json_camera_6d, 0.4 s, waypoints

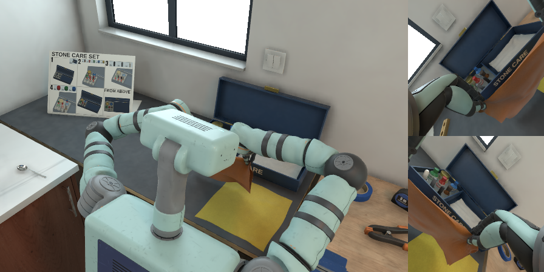R 148 83 1089, 2 77 64, 52 -56 65, 0, tips 13 33 105, 18 43 106, 4 40 106. L -22 18 1172, 1 77 64, -53 55 -65, 0, tips 14 -30 105, 18 -41 105, 4 -38 104. Base. Camera 849, 3 -82 -57
{"right": {"position": [0.148, 0.083, 1.089], "rotation": [-0.851, -0.321, 0.416, 0.525, -0.555, 0.645], "gripper": 0.000, "thumb": [0.013, 0.033, 0.105], "index": [0.018, 0.043, 0.106], "middle": [0.004, 0.040, 0.106]}, "left": {"position": [-0.022, 0.018, 1.172], "rotation": [0.850, 0.330, -0.410, -0.526, 0.550, -0.649], "gripper": 0.000, "thumb": [0.014, -0.030, 0.105], "index": [0.018, -0.041, 0.105], "middle": [0.004, -0.038, 0.104]}, "base": [0.000, 0.000, 0.000]}

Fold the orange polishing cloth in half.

{"right": {"position": [0.195, 0.091, 1.081], "rotation": [-0.849, -0.320, 0.420, 0.528, -0.553, 0.645], "gripper": 0.000, "thumb": [0.018, 0.072, 0.080], "index": [0.015, 0.017, 0.090], "middle": [0.004, 0.027, 0.097]}, "left": {"position": [0.024, 0.026, 1.164], "rotation": [0.850, 0.328, -0.412, -0.527, 0.551, -0.647], "gripper": 0.000, "thumb": [0.019, -0.069, 0.081], "index": [0.014, -0.015, 0.089], "middle": [0.004, -0.027, 0.097]}, "base": [0.000, 0.000, 0.000]}
